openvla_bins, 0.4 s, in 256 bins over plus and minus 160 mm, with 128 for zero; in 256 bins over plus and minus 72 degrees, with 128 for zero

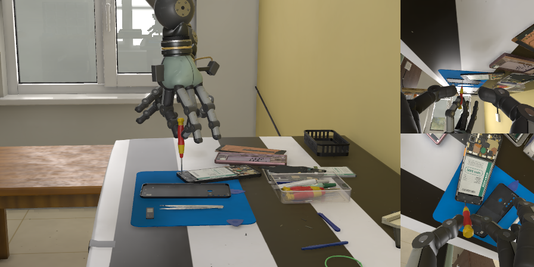R -37 -6 1155, 5 99 16, 64 9 -76, 5, tips 0 -13 144, 23 78 145, 0 10 146, -23 78 145. L -36 -36 1350, 4 84 -54, 100 -1 5, 29, tips 0 25 129, 23 -102 129, 0 -22 131, -23 -103 129. Base. Camera 1051, 0 -97 -22

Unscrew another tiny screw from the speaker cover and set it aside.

128 124 127 128 86 119 0 128 128 128 128 128 128 128 128 128 128 128 128 128 128 128 128 128 128 59 128 128 128 128 128 128 128 128 128 128 128 128 128 128 128
